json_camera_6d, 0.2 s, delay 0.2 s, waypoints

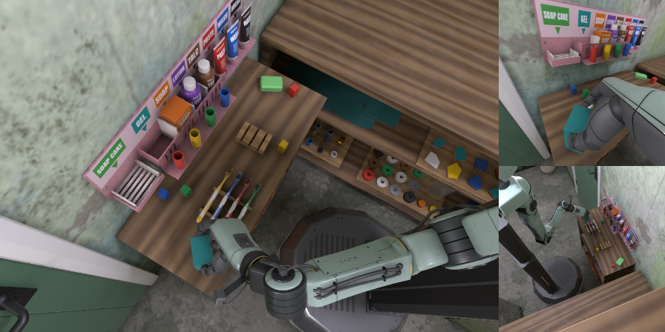R -105 192 785, -55 39 74, -19 -92 34, 42, tips 20 14 149, 19 97 150, 8 53 89, -13 48 80. Camera 1654, 7 -36 -93
{"arm": {"position": [-0.105, 0.192, 0.785], "rotation": [-0.813, -0.045, -0.581, -0.194, -0.919, 0.344], "gripper": 0.042, "thumb": [0.020, 0.014, 0.149], "index": [0.019, 0.097, 0.150], "middle": [0.008, 0.053, 0.089], "ring": [-0.013, 0.048, 0.080]}}

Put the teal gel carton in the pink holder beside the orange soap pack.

{"arm": {"position": [-0.105, 0.191, 0.782], "rotation": [-0.815, -0.044, -0.577, -0.194, -0.919, 0.344], "gripper": 0.025, "thumb": [0.020, 0.028, 0.148], "index": [0.021, 0.084, 0.149], "middle": [0.008, 0.052, 0.083], "ring": [-0.014, 0.048, 0.074]}}
